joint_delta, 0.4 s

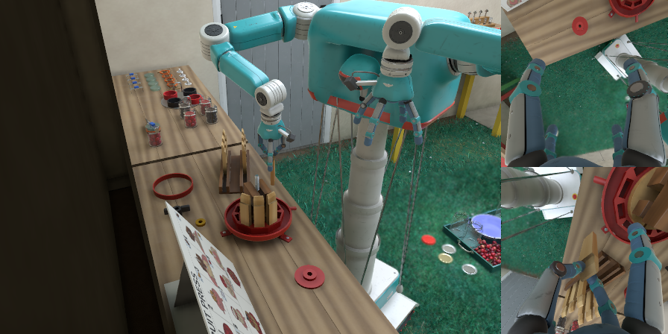R joints 76 45 -90 116 -96 79 -42, 331 -160 999, -13 -10 -99, 62 -78 0, 2, tips 0 -7 122, 77 0 121, 0 8 123, -77 0 121. L joints 87 68 -61 114 -74 99 -23, 400 242 1244, 1 1 -100, 0 -100 -1, 126, tips 0 73 123, 73 0 123, 0 -73 123, -73 0 123. Torso joints 601. Base. Camera 1166 615 1664, -58 -61 -53, -71 70 -3

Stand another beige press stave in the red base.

R529318532316538524540498t500515490i499500500m500477483r501500500 B500500500
